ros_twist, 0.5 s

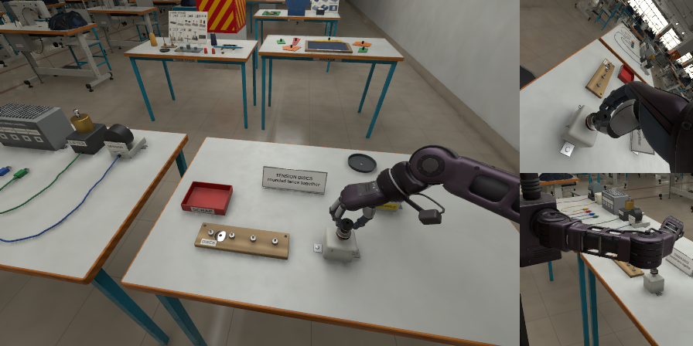R 456 -163 119, -1 -1 -100, 15 99 -1, 18, tips 13 25 104, 20 55 105, 4 57 105, -9 36 47, -18 35 43. Base. Camera 134 4 545, 74 7 -67, 9 -100 0

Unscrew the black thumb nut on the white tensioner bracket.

twist: {linear: {x: 0.005, y: 0.000, z: -0.002}, angular: {x: 0.02, y: 0.00, z: 0.61}}
gripper: {position: 0.025}
thumb: {thumb_x: -0.002, thumb_y: -0.047, thumb_z: 0.012}
index: {index_x: 0.002, index_y: 0.030, index_z: 0.006}
middle: {middle_x: 0.000, middle_y: 0.028, middle_z: 0.006}
ring: {ring_x: 0.000, ring_y: 0.000, ring_z: 0.000}
little: {little_x: 0.000, little_y: 0.000, little_z: 0.000}
cmd_vel: {linear: {x: 0.000, y: 0.000}, angular: {z: 0.000}}
